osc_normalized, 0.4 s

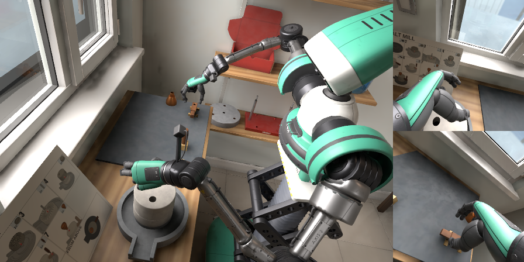R 419 -402 123, -6 6 -100, 99 -11 -6, 53, tips 15 13 125, 23 81 125, 7 81 125, -10 41 66, -22 40 59. L 550 147 242, 20 -71 -67, -95 -32 6, 65, tips 15 -6 124, 23 -87 126, 6 -87 125, -10 -40 66, -21 -39 59. Base. Camera 454 682 849, -6 -76 -64, -99 -5 14

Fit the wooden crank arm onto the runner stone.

[-0.073, -0.304, -0.039, -0.126, -0.074, 0.039, -0.11, 0.000, 0.000, 0.000, 0.000, 0.000, 0.000, 0.000, 0.000, 0.000, 0.000, 0.000, 0.000, 0.000, 0.000, 0.000, 0.071, -0.037, -0.135, 0.090, -0.065, -0.211, -0.36, 0.000, 0.000, 0.000, 0.000, 0.000, 0.000, 0.000, 0.000, 0.000, 0.000, 0.000, 0.000, 0.000, 0.000, 0.000, 0.000, 0.000, 0.000]
